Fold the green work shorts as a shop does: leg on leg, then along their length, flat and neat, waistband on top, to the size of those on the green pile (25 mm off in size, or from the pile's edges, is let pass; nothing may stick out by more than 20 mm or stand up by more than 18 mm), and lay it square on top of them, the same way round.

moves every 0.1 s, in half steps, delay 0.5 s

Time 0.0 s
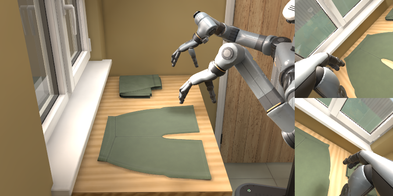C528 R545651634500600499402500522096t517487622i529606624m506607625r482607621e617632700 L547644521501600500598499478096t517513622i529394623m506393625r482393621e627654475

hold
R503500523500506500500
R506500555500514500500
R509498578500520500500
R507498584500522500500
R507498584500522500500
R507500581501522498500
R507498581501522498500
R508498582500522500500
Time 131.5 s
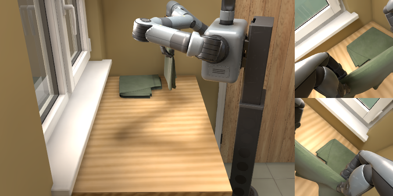C528 R524651723529596500405529493003t516531624i524550625m506551625r487550621e605650738 L528652677529596507595471506003t515467624i524447624m506448626r487451621e494596596

hold
hold
hold
hold
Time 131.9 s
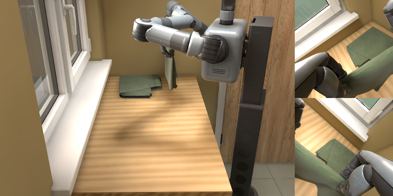C528 R524651723529596500405529493003t516531624i524550625m506551625r487550621e605650738 L528652677529596507595471506003t515467624i524447624m506448626r487451621e494596596

hold
hold
hold
hold
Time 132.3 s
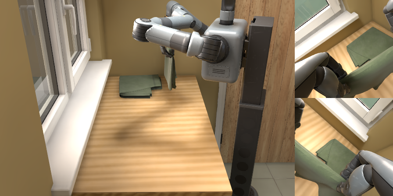C528 R524651723529596500405529493003t516531624i524550625m506551625r487550621e605650738 L528652677529596507595471506003t515467624i524447624m506448626r487451621e494596596

hold
hold
hold
hold
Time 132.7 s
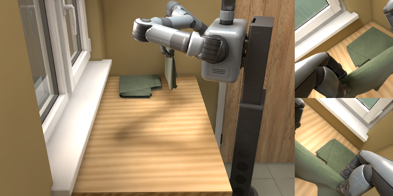C528 R524651723529596500405529493003t516531624i524550625m506551625r487550621e605650738 L528652677529596507595471506003t515467624i524447624m506448626r487451621e494596596

R500500512e512484507 L500500512
R498500527503500499500e521468515 L498502527
R497500536e525460517 L499504537
R498500538502498501500e526460516 L498504538
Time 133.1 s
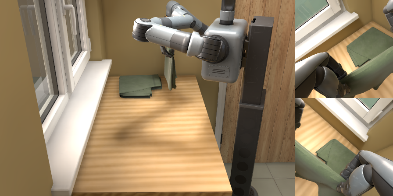C528 R524651723529596500405529493003t516531624i524550625m506551625r487550621e605650738 L528652677529596507595471506003t515467624i524447624m506448626r487451621e494596596

R497500540503498502500e522460514 L498504538502498501500
R497500540e519462511 L499502539
R497500540503498499500e514472508 L498502541
R497500540504498500500 L497502543
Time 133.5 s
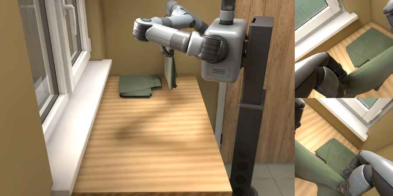C528 R524652727530596501405530493003t516531624i524550625m506551625r487550621e608644741 L527653681529595507595471506003t515467624i524447624m506448626r487451621e495596600

R495502539 L497504540501500498500
R496500537503500499500 L498504538
R498500534504500500500 L498502534
R498498529 L499502528502498501500
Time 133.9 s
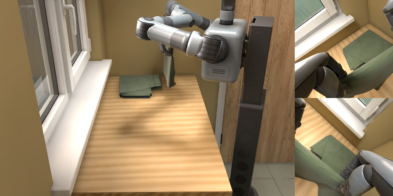C528 R523652736529596503405529493003t516531624i524550625m506551625r487550621e613637743 L527654690528596508595471507003t515467624i524447624m506448626r487451621e499596607

R500498516 L500500516
R500498504
hold
hold
